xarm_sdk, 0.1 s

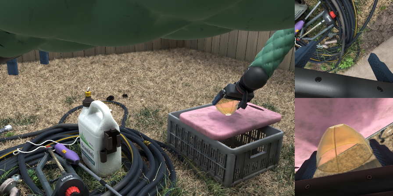R 382 -728 238, 42 -52 -75, 89 40 22, 104. L 880 -110 514, 0 0 -100, 0 100 0, 110. Camera 442 470 661, 23 -92 -33, -97 -24 1
right.set_servo_cartesian([381.6, -727.5, 237.8, 163.6, 39.0, 103.7])
right.set_gripper_position(803)
left.set_servo_cartesian([880.0, -110.4, 514.5, 179.9, -0.1, 180.0])
left.set_gripper_position(850)

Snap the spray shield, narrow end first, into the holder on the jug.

right.set_servo_cartesian([389.6, -721.5, 263.0, 164.2, 38.8, 104.6])
right.set_gripper_position(758)
left.set_servo_cartesian([880.0, -110.4, 514.5, 179.9, 0.0, 180.0])
